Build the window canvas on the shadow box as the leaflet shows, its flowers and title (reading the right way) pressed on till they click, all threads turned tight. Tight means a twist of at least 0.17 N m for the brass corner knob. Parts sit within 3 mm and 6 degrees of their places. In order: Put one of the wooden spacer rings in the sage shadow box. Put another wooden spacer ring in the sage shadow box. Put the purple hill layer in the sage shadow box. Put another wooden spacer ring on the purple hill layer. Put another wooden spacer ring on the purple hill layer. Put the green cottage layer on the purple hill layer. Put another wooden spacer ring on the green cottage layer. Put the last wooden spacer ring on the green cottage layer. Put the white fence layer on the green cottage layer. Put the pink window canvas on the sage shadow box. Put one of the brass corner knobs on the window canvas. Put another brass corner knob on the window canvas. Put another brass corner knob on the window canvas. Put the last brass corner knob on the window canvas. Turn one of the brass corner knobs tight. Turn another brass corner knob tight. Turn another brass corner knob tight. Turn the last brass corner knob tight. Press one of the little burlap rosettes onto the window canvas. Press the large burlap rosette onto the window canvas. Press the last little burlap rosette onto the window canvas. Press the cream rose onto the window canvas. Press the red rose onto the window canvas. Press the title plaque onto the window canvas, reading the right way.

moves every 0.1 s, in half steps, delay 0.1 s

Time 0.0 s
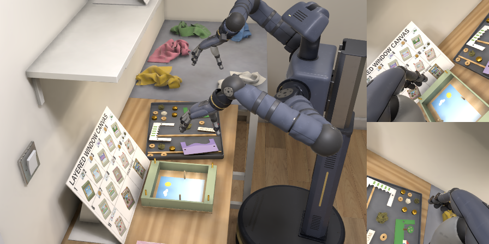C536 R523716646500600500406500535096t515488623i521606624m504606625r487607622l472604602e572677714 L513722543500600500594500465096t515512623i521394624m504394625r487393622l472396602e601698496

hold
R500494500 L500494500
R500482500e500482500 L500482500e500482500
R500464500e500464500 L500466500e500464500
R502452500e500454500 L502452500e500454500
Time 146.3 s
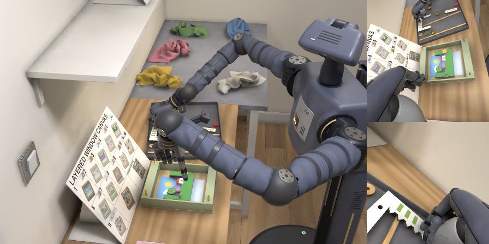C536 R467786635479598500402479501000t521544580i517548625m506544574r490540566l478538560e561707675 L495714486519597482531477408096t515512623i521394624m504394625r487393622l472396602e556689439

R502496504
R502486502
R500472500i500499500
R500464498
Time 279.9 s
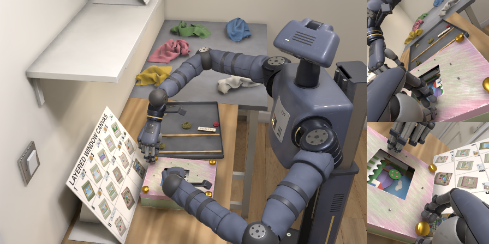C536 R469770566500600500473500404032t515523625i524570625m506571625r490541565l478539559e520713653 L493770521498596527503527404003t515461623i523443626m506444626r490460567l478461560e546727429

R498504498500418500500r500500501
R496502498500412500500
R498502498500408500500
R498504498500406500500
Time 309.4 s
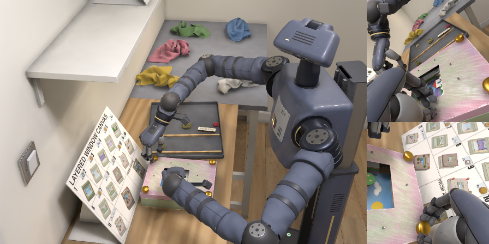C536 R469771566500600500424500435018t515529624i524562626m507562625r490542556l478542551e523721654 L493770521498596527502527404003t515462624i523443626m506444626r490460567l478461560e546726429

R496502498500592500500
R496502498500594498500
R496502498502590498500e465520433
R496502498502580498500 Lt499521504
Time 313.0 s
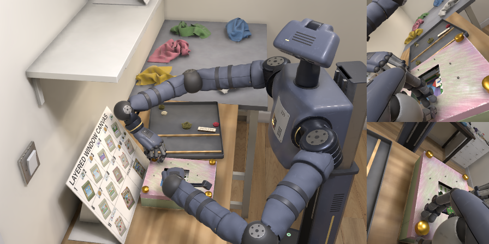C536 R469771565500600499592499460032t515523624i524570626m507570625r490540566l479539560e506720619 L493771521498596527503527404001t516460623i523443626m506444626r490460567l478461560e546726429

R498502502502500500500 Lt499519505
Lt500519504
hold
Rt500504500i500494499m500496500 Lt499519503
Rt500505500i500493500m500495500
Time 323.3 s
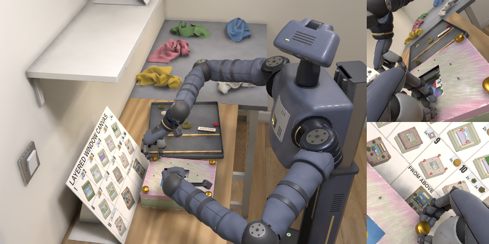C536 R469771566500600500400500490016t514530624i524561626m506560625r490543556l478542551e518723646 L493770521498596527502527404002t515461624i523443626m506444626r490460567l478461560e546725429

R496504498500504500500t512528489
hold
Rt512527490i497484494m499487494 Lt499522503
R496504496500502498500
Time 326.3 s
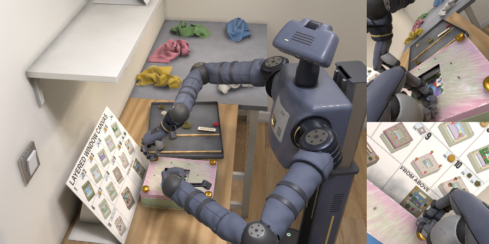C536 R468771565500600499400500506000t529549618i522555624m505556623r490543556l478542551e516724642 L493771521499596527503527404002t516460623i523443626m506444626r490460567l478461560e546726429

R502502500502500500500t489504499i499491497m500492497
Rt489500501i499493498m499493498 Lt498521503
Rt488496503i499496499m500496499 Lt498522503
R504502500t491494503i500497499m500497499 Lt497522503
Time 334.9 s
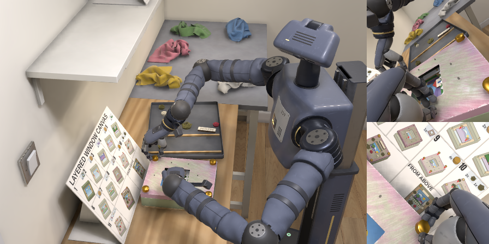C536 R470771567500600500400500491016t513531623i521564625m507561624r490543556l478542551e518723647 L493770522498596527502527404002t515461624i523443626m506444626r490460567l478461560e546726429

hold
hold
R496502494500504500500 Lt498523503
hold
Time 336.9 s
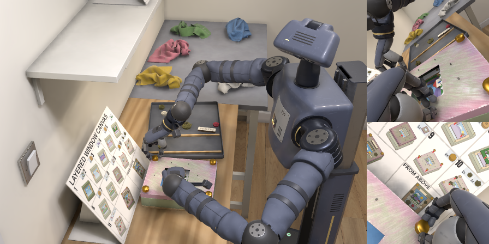C536 R470771567500600500400500499016t514531623i521564625m507560624r490543556l478542551e518724645 L493770522498596527502527404002t515461624i523443626m506444626r490460567l478461560e546726429

hold
R494502494500506500500
hold
R494502494500506498500
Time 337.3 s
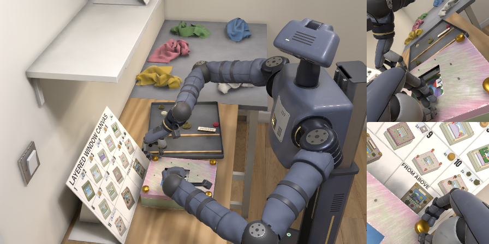C536 R470771567499600500400499501016t513531623i521564625m507560624r490543556l478542551e517724644 L493770522498596527502527404002t515461624i523443626m506444626r490460567l478461560e546726429

R494502494500506498500
hold
R496502494500504500500
hold
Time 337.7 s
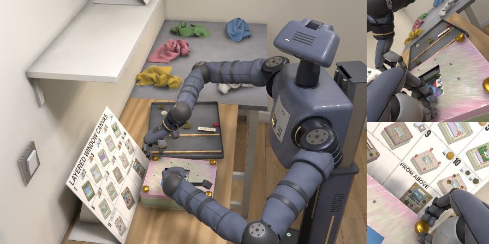C536 R470771567500600500400500504016t513531623i521564625m507560624r490543556l478542551e517724644 L493770522498596527502527404002t515461624i523443626m506444626r490460567l478461560e546726429

hold
Rt512530487i500484494m498488494
Rt505511497i500494498m499496498
Rt500499500i499501500m500501500
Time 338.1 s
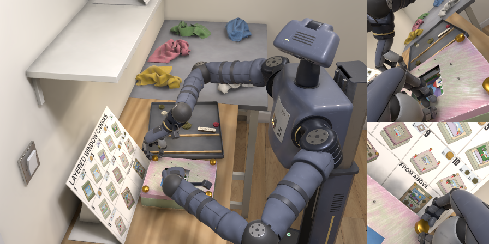C536 R470771567500600501400500505015t513532623i522564625m506559623r490543556l478542551e517724644 L493770522498596527502527404002t515461624i523443626m506444626r490460567l478461560e546726429

Rt500498500i499502500m501504501
Rt501497500i499503500m501504501
Rt501497500i499504500m501505500 Lt499523503
R496502496t502494500i501506500m500507500r500499502l501498503
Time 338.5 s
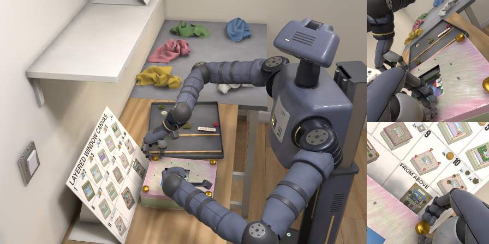C536 R470771566500600500400500505023t513528624i521567625m507564624r490543556l478542551e517724643 L493770521498596527502527404002t515461624i523443626m506444626r490460567l478461560e546726429

Ri501503501m500506501r500498506l500499503
Rt502497500i502500500r500499504l501498505
Ri502498500l500499503
Rt501501501i502499500r500500502
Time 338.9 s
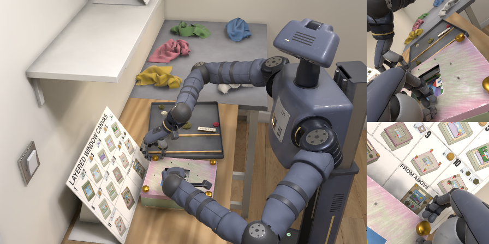C536 R470771566500600500400500505032t515523624i522570625m507570625r490541561l478540555e516724643 L493771521498596527502527404002t515461623i523443626m506444626r490460567l478461560e546726429

Rm499500500l500500502
Rr500500502 Lt498524504
R496500500t500504500i500496500m500496500r500499504l501499503 L502526496t498530504i500495500m500494500
R496488500t500506500i500495500 L502514496t498539502i500487500m500487500
R496472500i500495500m500496500 L500502496t498542501
R498462498t500505500i500495500m500495500 L500490494t498541499
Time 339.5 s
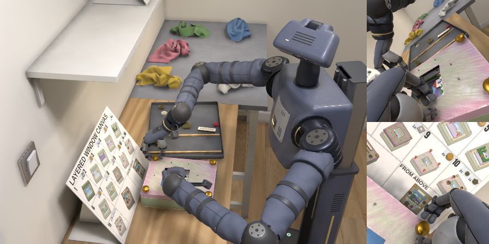C536 R470770566500600500400500505025t515527625i524567625m507567625r490540566l479539559e516724643 L493770522499596527502527404011t515464624i523438626m506438625r490460567l478461560e546726429

R500460496t500505500i500495500e494476502 L501484492498498500500t499532498
R506472496500490502500t500505500i500495500m500495500 L494476498500486500500t500497500
R512488499500480504500t500505500i500495500m500495500 L490476503498472500500t502477501
R520500497500468506500t500505500i500496500m500495500 L484488505494456500500t502475501
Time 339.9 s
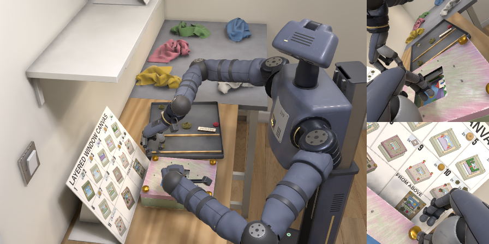C536 R470762566499600500400499503014t515533625i524561626m507562625r490540566l479539560e516720644 L493766521498597526506526404056t513502624i523431626m506431626r490460567l478461560e546723428

R526504496499458508500t500504498i499497499m500498499 L478494504492442499500t501484499
R529508494497450508500t500501500i500498500m500499500 L476498504494438498500
R531508492497448508500t500506498i499496499m500497499r500500499l500501499 L476498504496438496500t500497499
R533508494495444508500t501515495i499493497m499493497r500500497l500501498 L473498506494436496500e487508511
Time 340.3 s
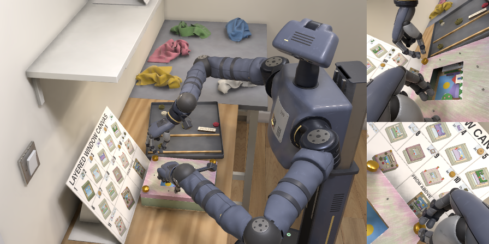C536 R475763565494600499404494474004t516538624i523556625m506558625r490540566l479539560e521720651 L488765521491598519542521412031t515477625i523431626m506431626r490460567l478461560e547717426

R533508494493440510500t502522491i498490496m499490495l501500497 L469496506494430496500
R534508495493436510500t499494502i501503501m500502502r500500501l500500501e539486545 L467496506494424496500
R537508493491436507500e533480539 L466496505494422494500
R537508493490434505500l500500502 L466496503496424494500
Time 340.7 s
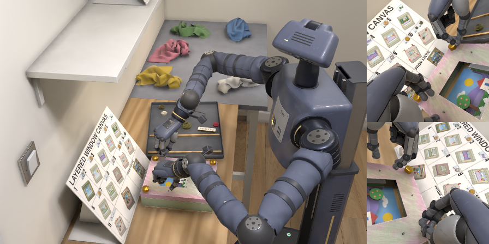C536 R482764563489599492424487436000t515545622i523554624m506553623r490540564l479539558e528719660 L482764522488599509580516442030t515476624i523431626m506431626r490460567l478461560e543720431

R534508495490434505500 L466498503496424494500
R531508494490438505500 L466500503497424492500
R527506494490446503500 L466500503499424490500e446506580
R520508495490456501500 L466498503499424490500e450500583
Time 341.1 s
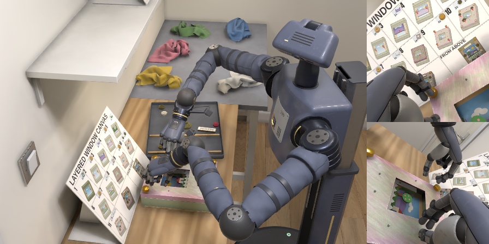C536 R489766561491598481463479410004t515537624i524556625m506556626r490540566l479539560e533715665 L475763523490599502599510493030t515476624i523431626m506431626r490460567l478461560e532725444

R514514497494470502500 L466498503499424492500e455504587
R508516497496482502500 L468500504501426492500e462502585
R504508498498492500500 L472500502503430492500
L478502500503442492500e475488562
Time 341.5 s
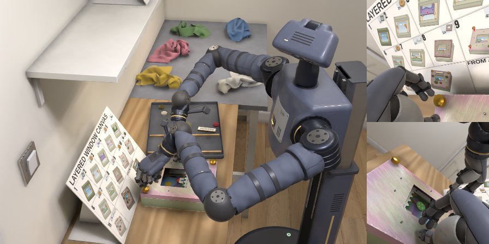C536 R493768560495597474485474405004t514537624i524556625m506556626r490540566l479539560e533717665 L467763524496600499589504546030t515476624i523431626m506431626r490460567l478461560e523725461

L486510501500462494500e483480539
L492512499500478498500e488480521
L496508500
hold
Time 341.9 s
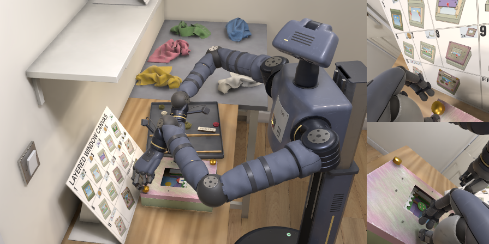C536 R493769560496597474486474405004t514537624i524556625m506556626r490540566l479539560e533717665 L464764524500600500570500572030t515476624i523431626m506431626r490460567l478461560e519722471

L500500500500500500500
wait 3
R502500500
R504500500
hold
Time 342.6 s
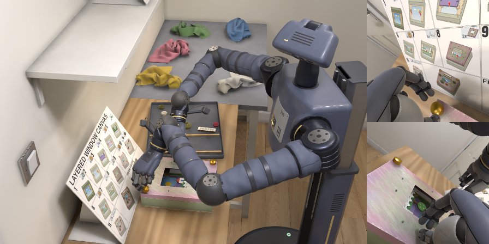C536 R493769560496597474486474405004t514537624i524556625m506556626r490540566l479539560e533717665 L463765524500600500569500572030t515476624i523431626m506431626r490460567l478461560e519722471

hold
hold
R500506500 L502510498e500498496
R500514502 L502518496e500496494
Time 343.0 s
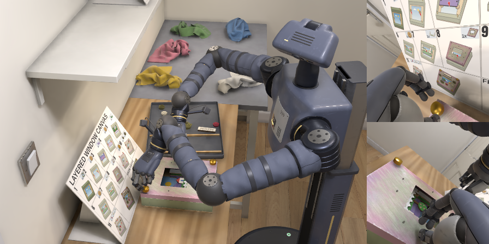C536 R493769560496597474486474405004t514537624i524556625m506556626r490540566l479539560e533717665 L464765524500600500569500572030t515476624i523431626m506431626r490460567l478461560e519722471

R502518502 L502520498e500496496
R502518500 L500518498e500494496
R502522500 L500514500
R502528498502498498500 L498510498
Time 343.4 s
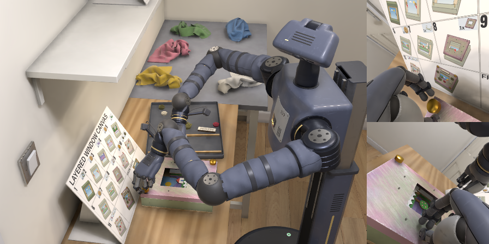C536 R493771560495596474486474405002t514539624i524556625m506556626r490540566l479539560e533718665 L464769523500600500569501572030t515476624i523430626m506431626r490460567l478461560e519721470

R500528496t501497501 L498508500
Rt501495502
Rt501493502
Rt501492503 L496502498
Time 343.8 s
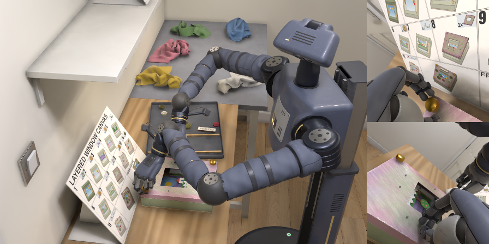C536 R493771561496597475486474404000t515543622i524556625m506556626r490540566l479539560e533718665 L464770524500600499569501572030t515476624i523431626m506431626r490460567l478461560e519721470

R502524496t501490503
Rt501489504
Rt501487504 L496502498
Rt501486504 L494502496
Rt501485504
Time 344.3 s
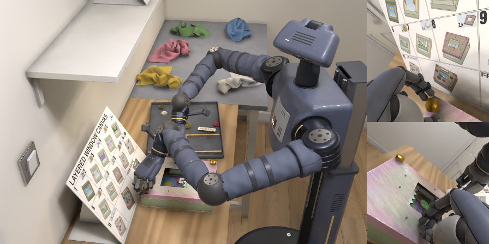C536 R493771560495597474486474404000t515543623i524556625m506556626r490540566l479539560e533718664 L464770523500600500569501572030t515476624i523431626m506431626r490460567l478461560e519721470

Rt501484504
Rt501484504 L496502500
Rt501483504
Rt501482504 Lt500496500i500506500m500506500
Rt501481504
Li500506500m500506500
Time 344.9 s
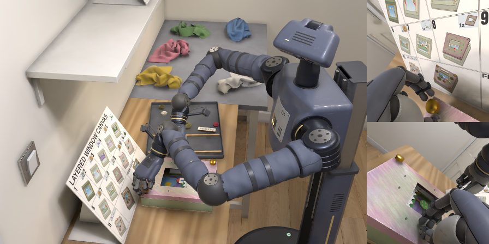C536 R493771560495597474486474404000t515541623i524556625m506556626r490540566l479539560e533718664 L464770523500600500569501572028t515475624i523432626m506432626r490460567l478461560e519721470

Rt501480505 L498502500500502500500t500501500i500501499m500501499
Lt500496499i500502499m500502499r500500499l501500499
Rt501479504 L496504498500504498500t501492498i500504498m500503498r500500497l501500497
L496502500500518498500t501489497i499506498m500505498
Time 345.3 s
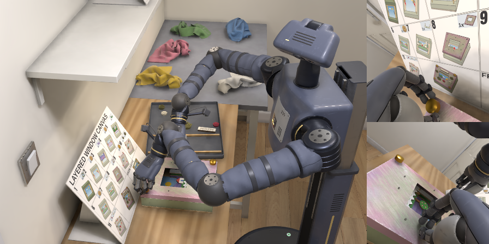C536 R493771560495596474487474404001t515540624i524556625m506556626r490540566l479539560e533718664 L464770523499600500570501572022t515473624i523436625m506437625r490460566l479461559e519721470

Rt501478503 L496502500500548500500i499505499r500500497l500500497
L496502498502574500500i499505499r500500497l500500498
Rt500477504 L496502498502590500500r500500497l500500498e528482420
L496502500500596500500t500491498r500500497l501499498
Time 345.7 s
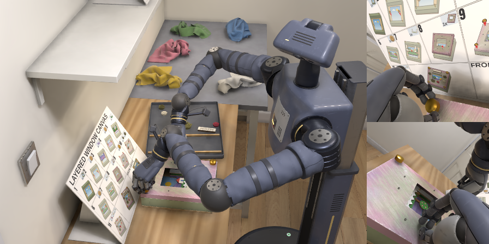C536 R493771560495596474487474404002t515540624i524556625m506556626r490540566l479539560e533718664 L464770523500600500589500546018t516471624i523437625m506438624r490460562l479460556e522721462

Rt501477504 L496502500500596500500r500500497l501499498
L498502500500594498500
L498502500502588498500t499491498r500499497l500500498e523482456
Rt501477503 L498502500502580500500
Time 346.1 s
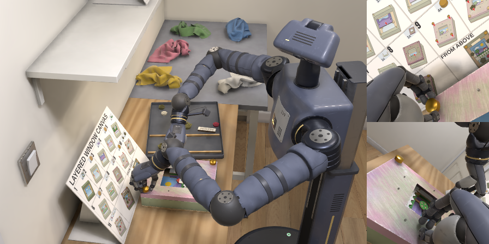C536 R493771560495596474487474404002t515539624i524556625m506556626r490540566l479539560e533718664 L464770523500600499598500478018t516471624i523436625m506438624r490460559l479460553e528717448

L498502500502572500500
L496502502502566500500t499493498i499507498r499499499l500499499
L496502500500562498500
Rt500476504 L498502500500560498500
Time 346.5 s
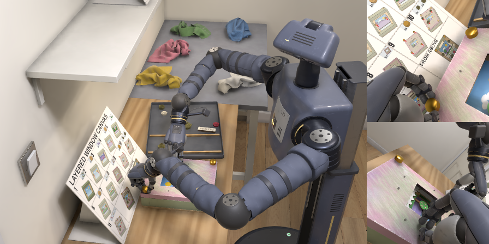C536 R493771560495596474486474404002t515539624i524556625m506556626r490540566l479539560e533718664 L464770523499600500572500431018t516470624i523436625m506438625r490459557l479459552e530715444

L498502500500562498500t499492498r500498499
L498502500500566500500
L498502500500572500500
L498502500500574498500
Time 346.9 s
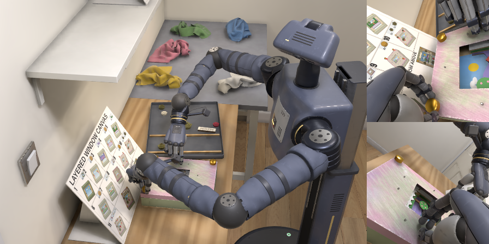C536 R493771560495596474487474404002t515539624i524556625m506556626r490540566l479539560e533718664 L463770523500600500534500406018t515470624i523437625m506438625r490457556l479459551e528718447

L498502500500572498500
L498502500500566500500
L498502500500556500500
L498500500500542500500e481484543
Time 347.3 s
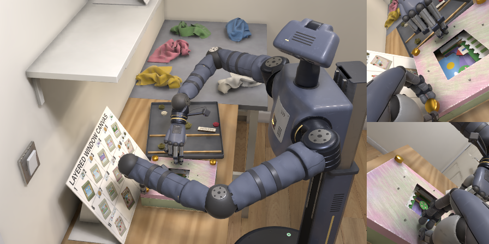C536 R493771560495596474487474404002t515539624i524556625m506556626r490540566l479539560e533718664 L464770523500600500483500401018t515470624i523437625m506438625r490457556l479459551e522720459

L498500500498522500500
hold
Rt500476503
hold
